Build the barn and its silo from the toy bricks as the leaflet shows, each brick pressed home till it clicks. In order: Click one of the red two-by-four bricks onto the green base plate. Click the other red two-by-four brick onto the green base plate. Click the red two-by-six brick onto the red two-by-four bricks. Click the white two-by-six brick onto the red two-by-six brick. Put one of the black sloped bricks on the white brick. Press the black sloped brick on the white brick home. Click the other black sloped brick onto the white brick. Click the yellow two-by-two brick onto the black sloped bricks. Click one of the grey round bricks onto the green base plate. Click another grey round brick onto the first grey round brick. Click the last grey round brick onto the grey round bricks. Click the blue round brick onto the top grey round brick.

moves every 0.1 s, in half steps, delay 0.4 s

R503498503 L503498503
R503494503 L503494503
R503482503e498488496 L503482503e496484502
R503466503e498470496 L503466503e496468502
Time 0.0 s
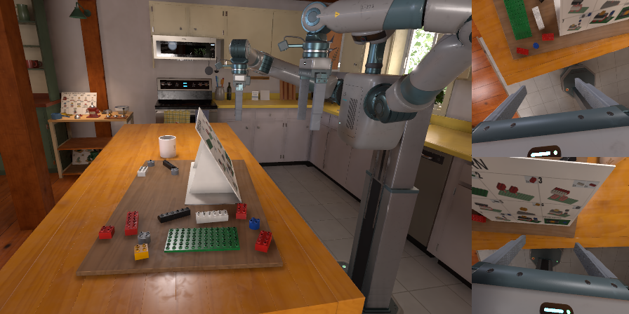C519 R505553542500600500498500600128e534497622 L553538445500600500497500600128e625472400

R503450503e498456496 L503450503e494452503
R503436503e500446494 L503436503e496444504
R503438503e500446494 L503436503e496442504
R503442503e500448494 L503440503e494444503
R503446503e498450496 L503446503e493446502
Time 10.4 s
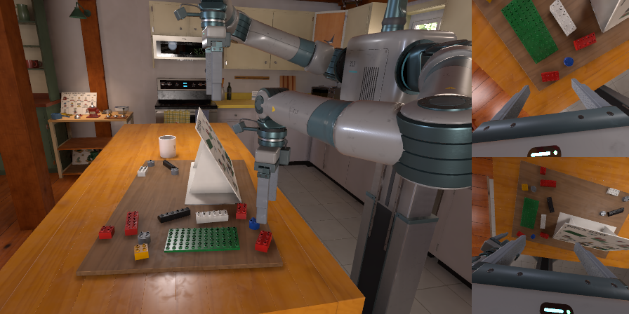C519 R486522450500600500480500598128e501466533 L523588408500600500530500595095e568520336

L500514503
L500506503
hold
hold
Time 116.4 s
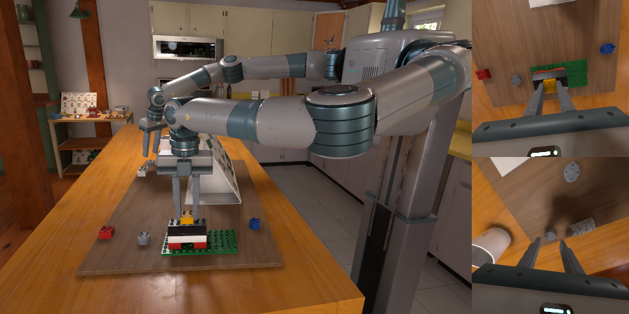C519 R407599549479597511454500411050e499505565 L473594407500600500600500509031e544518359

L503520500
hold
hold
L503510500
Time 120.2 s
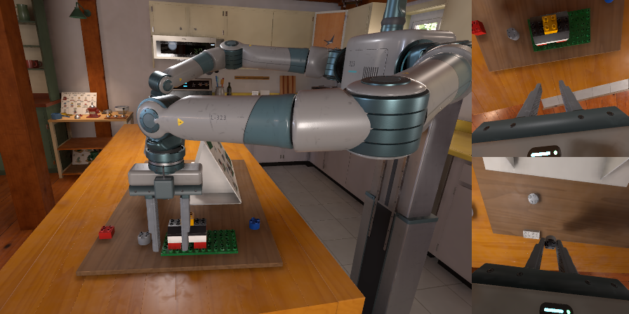C519 R419583504476597498510500401030e498490560 L471589370500600500600500509046e553514347

R550498345499442501500e495524400
R555498346499442501500e500524400
R565498350499442499500e506522402
R578498357499442499500
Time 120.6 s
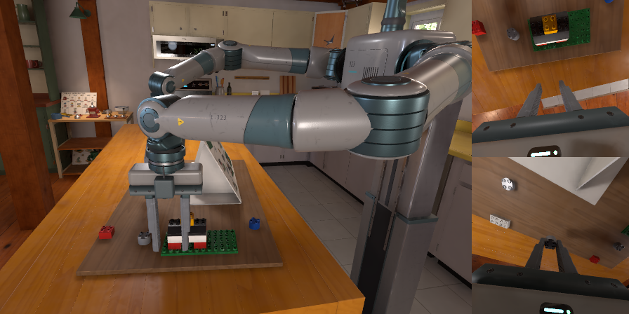C519 R427582477478597491542501409030e496491548 L471589370500600500600500509046e553514347

R592498368500444500500
R605498377499444501500
R620498390499446501500
R632498404499446499500
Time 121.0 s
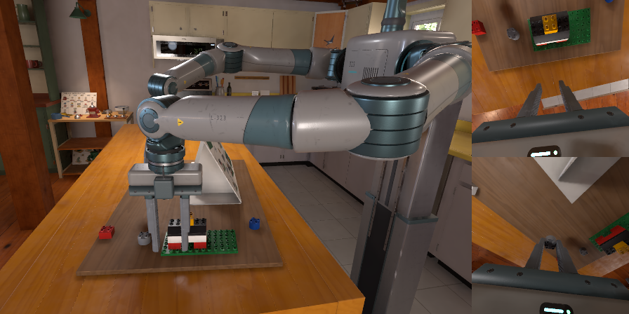C519 R437582451483597484570500428030e496494532 L471589370500600500600500509046e553514347

R640498417499448499500
R644500423499450499500
R647510429499452499500
R646526433499456499500
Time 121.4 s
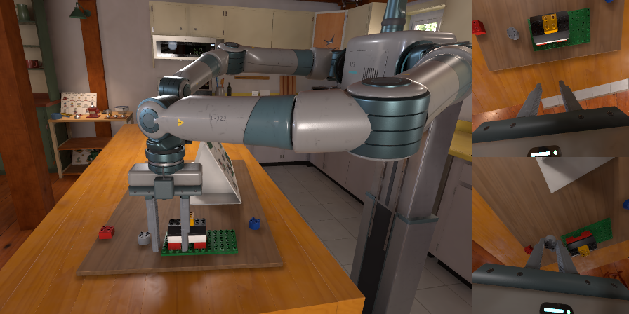C519 R454583430488597479589501454030e498494521 L471589370500600500600500509046e553514347

R629552442501458499500
R609576453500462500500
R577590467500470500500e515562454
R547590481499476499500e513566468
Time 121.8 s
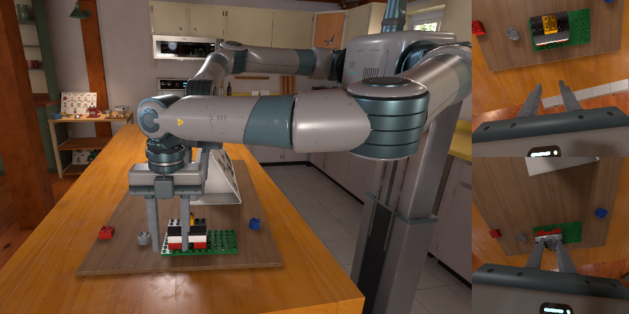C519 R478584417495597476598501482030e499494515 L471589370500600500600500509046e553514347

R525574493499484499500e511556480
R511556500
R506534503499496501500
R503518503
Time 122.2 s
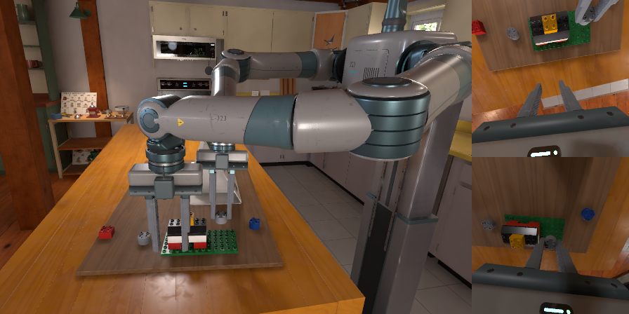C519 R495596409500597476600500503030e501501506 L471589370500600500600500509046e553514347

hold
hold
hold
hold
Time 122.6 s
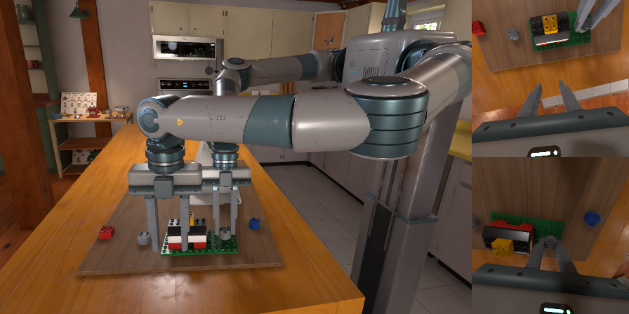C519 R497606408502597476600500508030e503508504 L471589370500600500600500508046e553514347

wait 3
R500498506 L503496506
R499498507
hold
L502496504
hold
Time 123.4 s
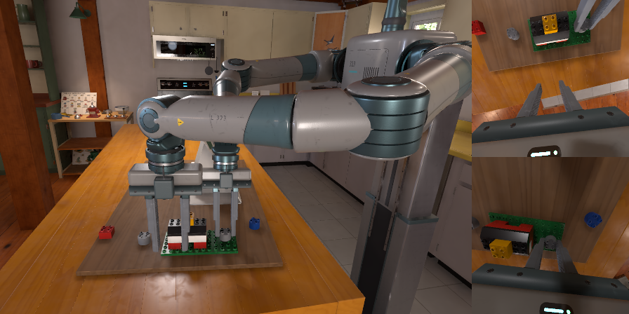C519 R497606408502597476600500509030e503509504 L471589370500600500600500509046e553514347

hold
hold
hold
hold
hold
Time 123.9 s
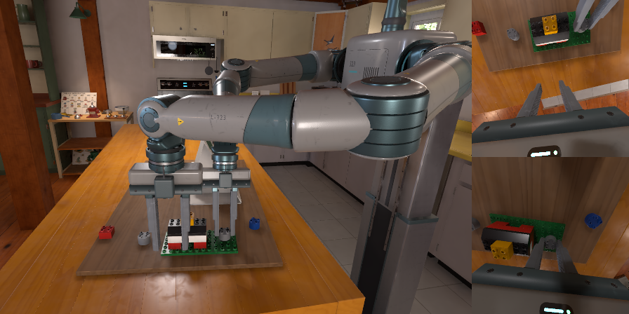C519 R497607409502597476600500509030e502509504 L471589371500600500600500509046e553514347

R503500503500498500500
R503502500
R503504500
hold
R503504503
R502506504
R502510504
R502514504
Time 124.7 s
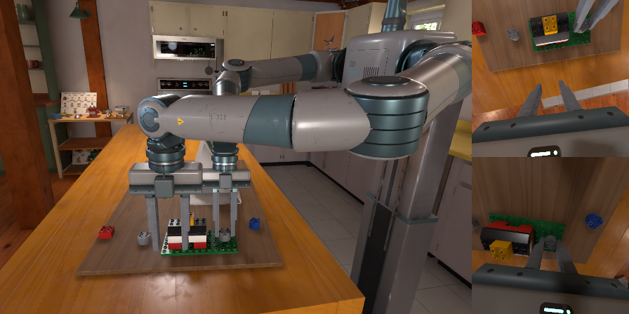C519 R497607409502597476600500510030e503509504 L471589371500600500600500509046e553514347

R502518504
R502520504
hold
hold
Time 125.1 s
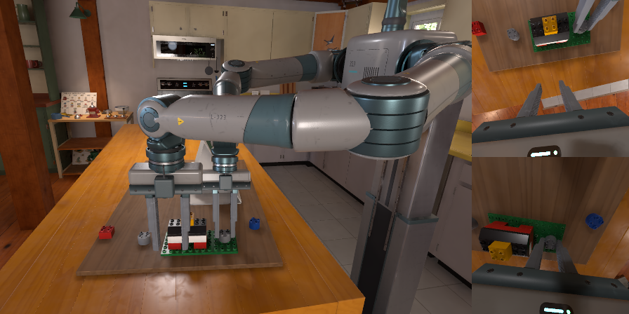C519 R497608409502597476600500510030e503510504 L471589371500600500600500509046e553514347

R503510503
R503504503
hold
hold
hold
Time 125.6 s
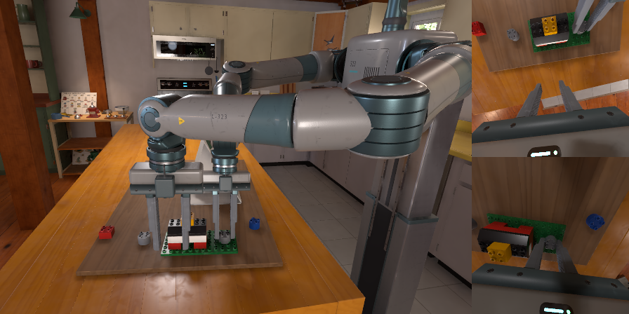C519 R497609409502597475600500509030e503511504 L471588371500600500600500508046e553514347

R503502503500500500516
R503500503 L500498506
R503498503 L489498520
R502490504 L476500541500498500503
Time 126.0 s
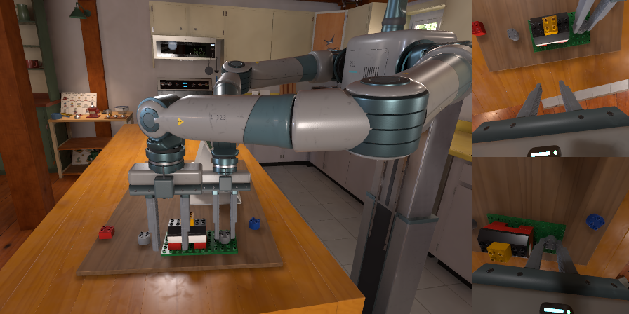C519 R497609409502597476600500509030e503510504 L471589371500600500600500509046e553514347

R502472504 L456500568
R503452508 L440504592
R514426521503500500500 L429506606
R528412540507500501500 L425508611499498501500e417504619
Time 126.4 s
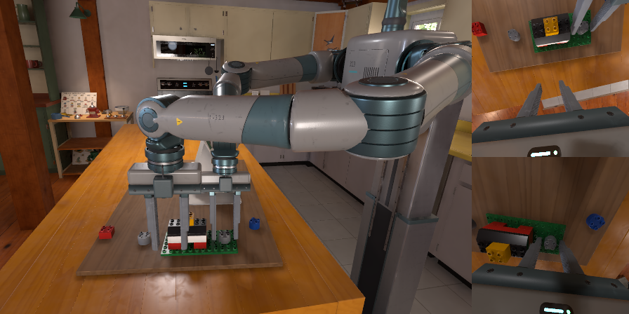C519 R497609408502597476600500510046e503511504 L470589372500600500600500509046e553514347

R554412569513500501500 L427512609e424504626
R575422596516498501500 L432518603499498501500e430506634
R590438615518498501500 L441526590
R596450626521500501500 L453534574499498501500
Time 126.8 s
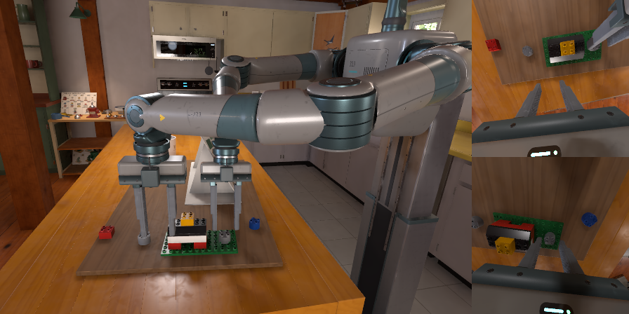C519 R498601410502597476600500509046e502506505 L459590386500600500600500509049e543515359

R599462629521500501500e498434544 L469536551
R597472628521500501500e500442538 L484534529
R588488617520500499500e500460533 L493524513
R578502599517500499500 L500514506
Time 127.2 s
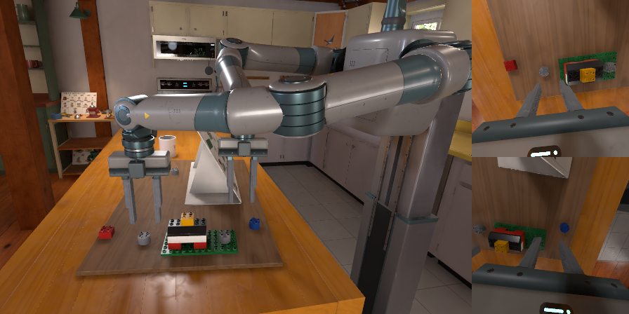C519 R509588425501599484600501510046e499491513 L447593402501600500599499511049e531516379

R557520571513500498500 L501506501
R537530548508500500500
R519526526
hold
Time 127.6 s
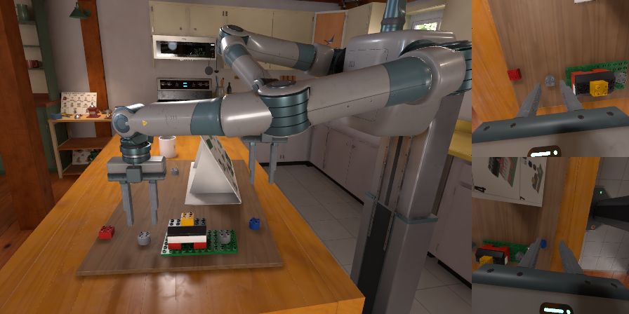C519 R524584446499600495600501510046e499480520 L444599408500600500599500511049e527519391

hold
hold
hold
hold
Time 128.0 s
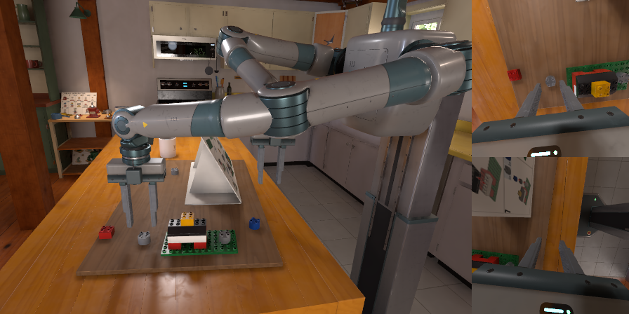C519 R530588453500600499600501510046e499481522 L443600408500600500599500511049e527519392

hold
R503500500 L507498501
hold
R503500500
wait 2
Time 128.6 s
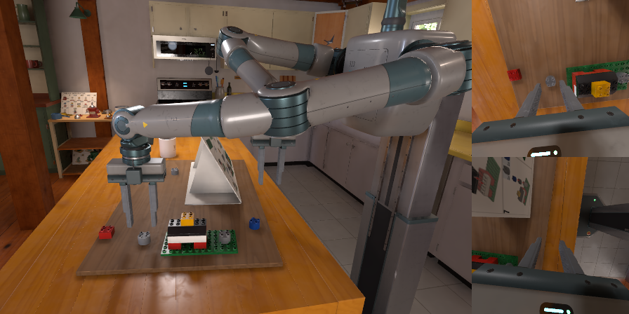C519 R530589454500600500600500510046e499482522 L444600408500600500599500511049e527519391

hold
L504512501
L504530501
L504544501
L504546501
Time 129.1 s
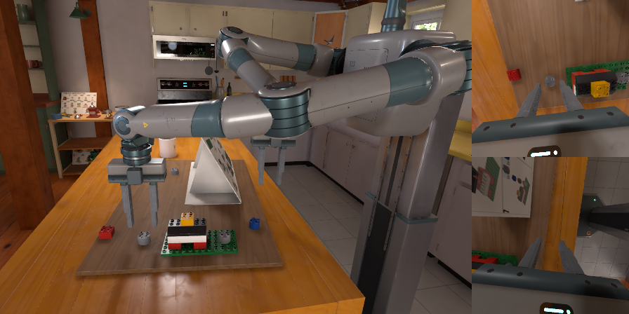C519 R530589453500600500600500510046e499482521 L444600408500600500599500511049e527519391

L504538501
L504530501
hold
L504506501500500500460
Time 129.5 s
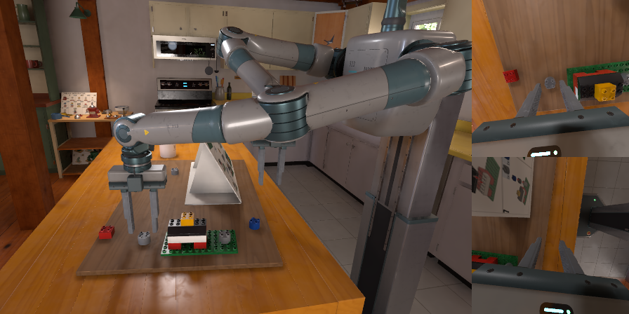C519 R530589453500600500600500510046e499482521 L444605407500600500599500511049e527522393

L506500503500500500460
L506498503500500500460
L506498503500500500490
L504498501500500500490
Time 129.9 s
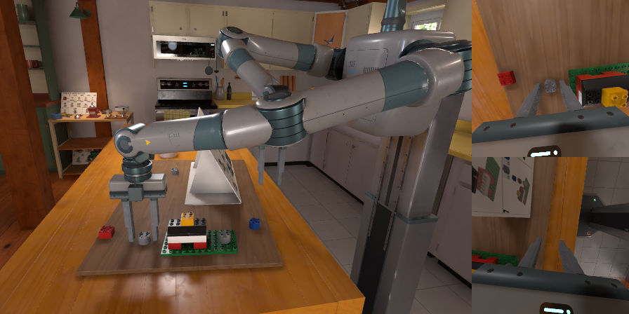C519 R530589453500600500600500510046e499482521 L444610407500600500599500511049e527525396

L504498501500500500490
L504492501
L507472501
L510442501
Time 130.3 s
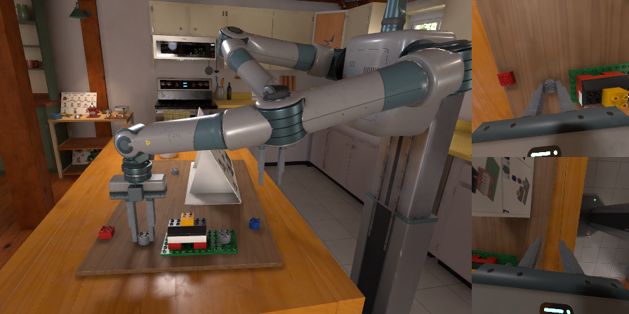C519 R530589453500600500600500510046e499482521 L444611407500600500599500511030e527525397

L524408500e510456436
L540386501e517442417
L565386503500502500500e527448400
L586400504e540458395
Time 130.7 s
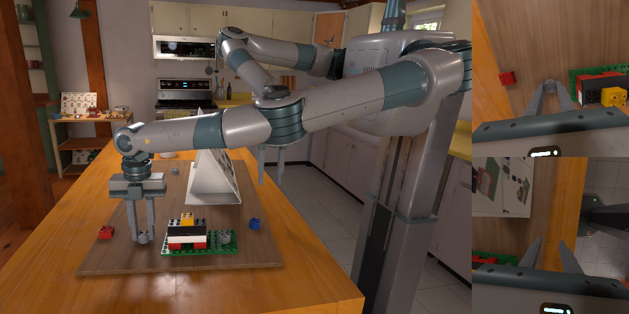C519 R530589453500600500600500510046e499482521 L444609408500600500599500511030e527525396

L611424504e551476392
L632448505e558484393
L647474505
L657496506
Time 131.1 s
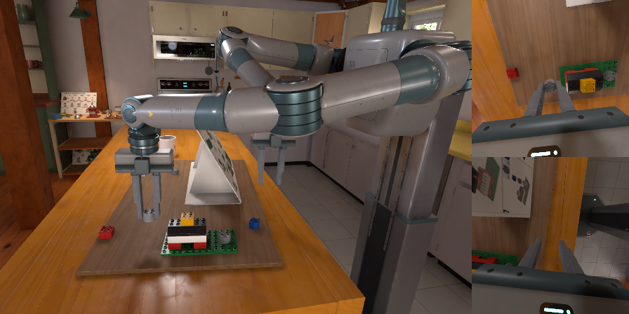C519 R530589453500600500600500510046e499482521 L450591408499600499599501511030e530516381

L653520505
L642544506501502496500
L615566505
L581578504
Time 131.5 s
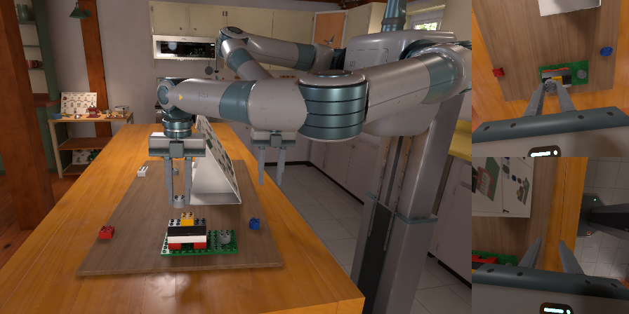C519 R530589453500600500600500510046e499482521 L471583408498600499599502510030e540513362

L547576505
L523564505
L510544504
L506526503
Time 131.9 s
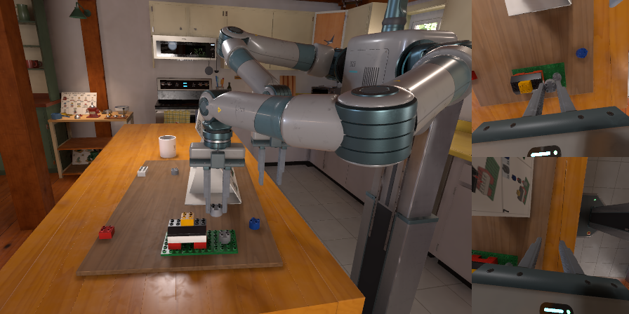C519 R531589453500600500600500510046e499482521 L493591409499600499600501510030e552517349

hold
hold
hold
hold
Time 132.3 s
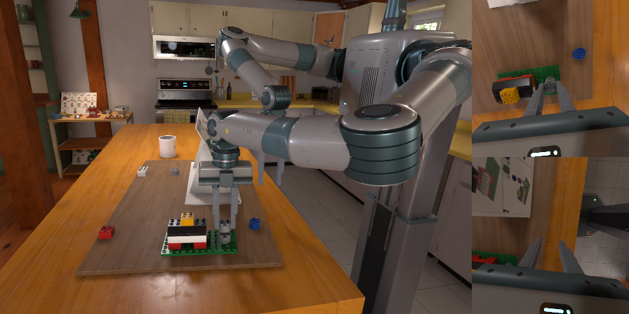C519 R530589453500600500600500510046e499482521 L497601409500600500600500510030e555524348

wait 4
L500498503
hold
hold
hold
L502498504
hold
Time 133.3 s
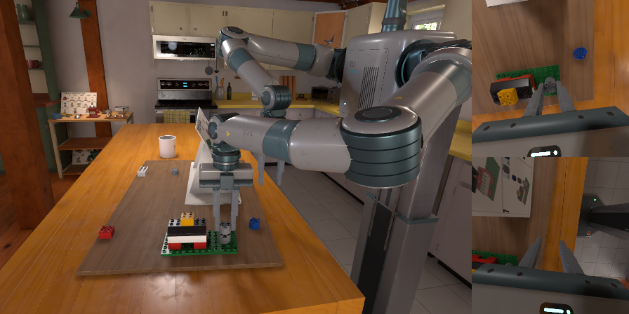C519 R530589453500600500600500510046e499482521 L497602409500600500600500510030e555525348

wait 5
L503500500
L503502497
hold
hold
L501500501
L501502501
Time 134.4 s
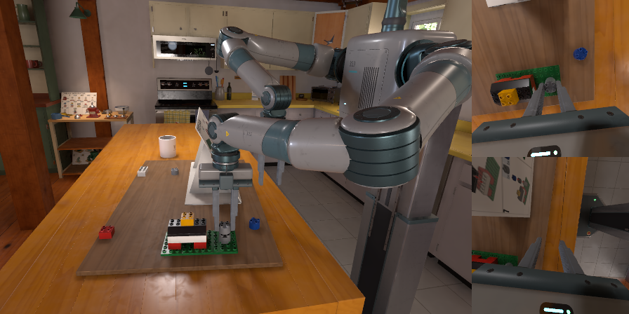C519 R530589453500600500600500510046e499482521 L497602409500600500600500510030e555525348

L503504503
L503506503
L502510504
L503514503
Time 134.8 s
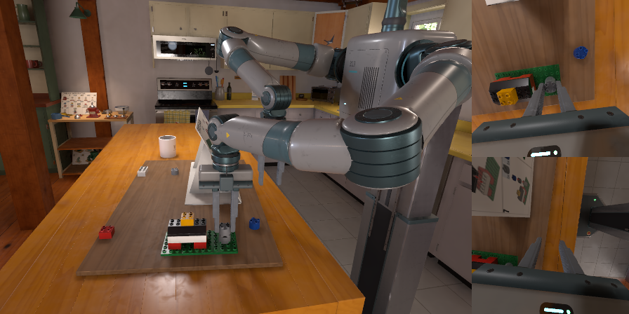C519 R530589453500600500600500510046e499482521 L497603409500600500600500510030e555525348

L503518503e496502504
L503518503e497502503
Le499506504
hold
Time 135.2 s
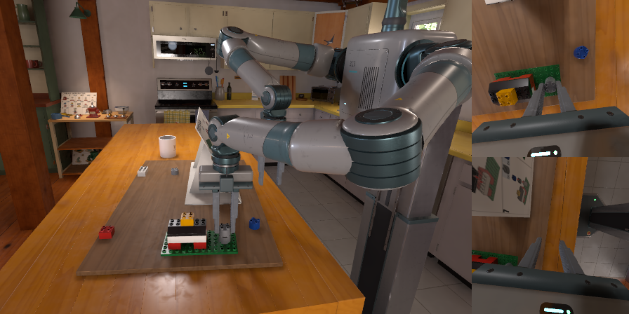C519 R531589453500600500600500510046e499482521 L497604409500600500600500510030e555525348

L503510503
L503506503
L503504503
hold
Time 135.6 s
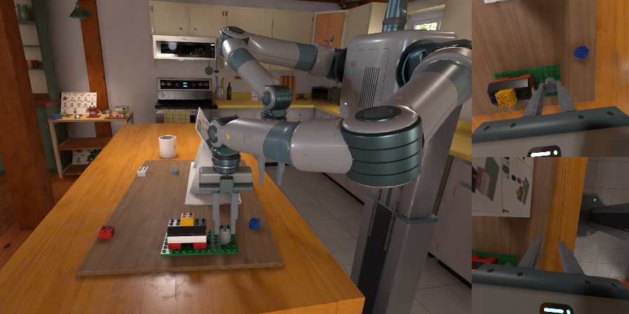C519 R531589453500600500600500510046e499482521 L497604409500600500600500509030e555525348

hold
L503502503500500500516
hold
L502498504
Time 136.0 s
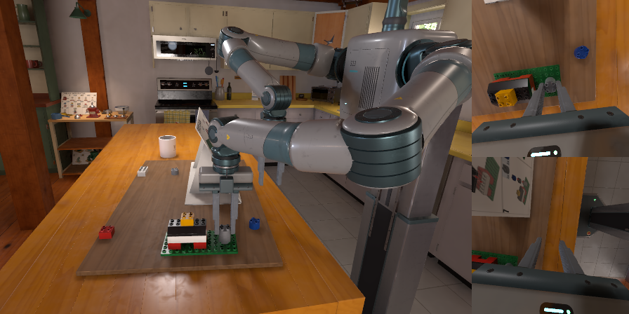C519 R530589453500600500600500510046e499482521 L497604409500600500600500509030e555525348

L500488503
L503470503
R500498500 L503452500
R482500487 L504430481
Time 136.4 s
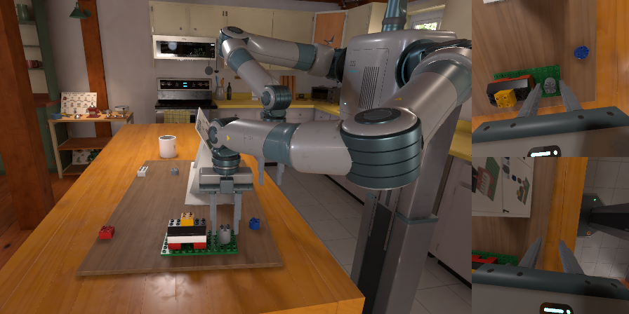C519 R530589453500600500600500510046e499482521 L497605409500600500600500509046e555526348

R459500470 L503416459
R422500461 L505418421
R391500459 L508432388
R368500466500500500500e496520504 L509448364e567458436
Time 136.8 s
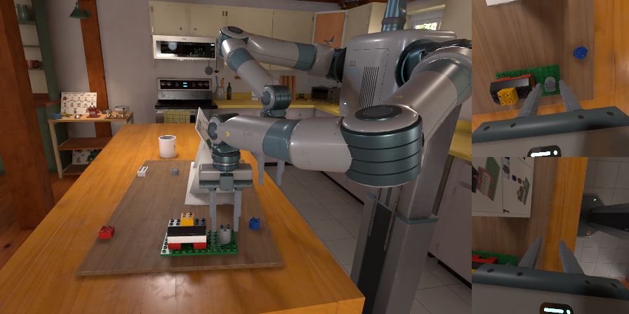C519 R530589453500600500600500510046e499482521 L497601409500600500600500509046e555524348

R356502473e497524500 L510462354
R351500482 L508472352
R348500488 L510482357
R348500491 L509496372
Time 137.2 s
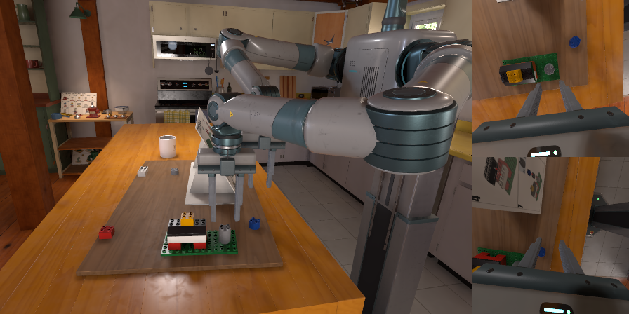C519 R519589447500600500600500510046e499484520 L497588397500600500600500509046e561517340

R348500491499500501503 L508510391
R348500491 L507526422
R348500496 L505532450
R352500510500506503500 L505526477
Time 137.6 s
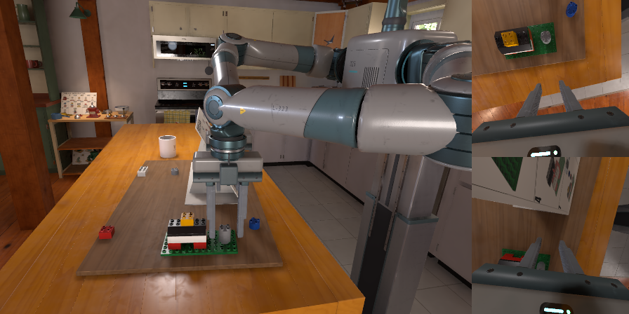C519 R495589443501600501600499510046e498488521 L499583372500600500600500509046e573511331

R357502531499512504500
R374502566499526504500
R395500599499538504500 L502498504
R429500627500550503500
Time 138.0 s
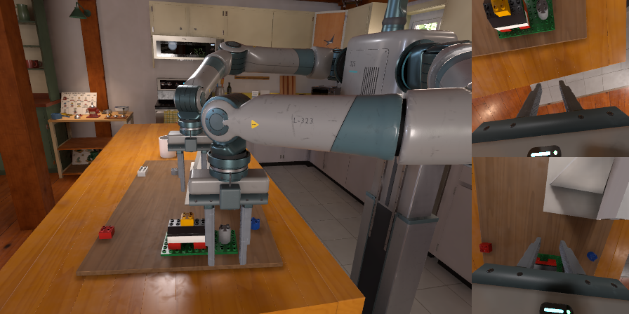C519 R469590440501600500600499510049e499495516 L500587357500600500600500509046e580512327

R456500645500558503500
R479500652500562503500e481478621
R492500656500566500500e488476628
R501500656500568500500e497476628
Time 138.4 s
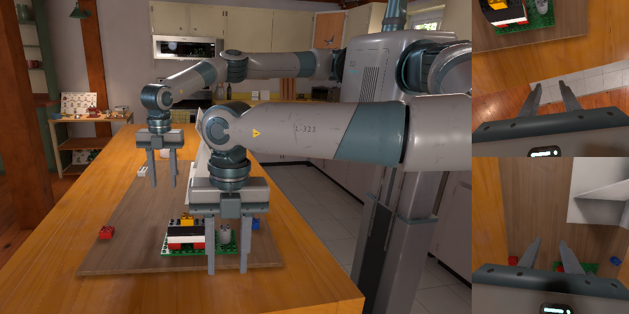C519 R446590448501600500600499498049e499501513 L500589355500600500600500509046e580513327

R502500654500568500500e502482622 L503498500
R502500654500568500500
R501502656500566500500
R502506654499562499500
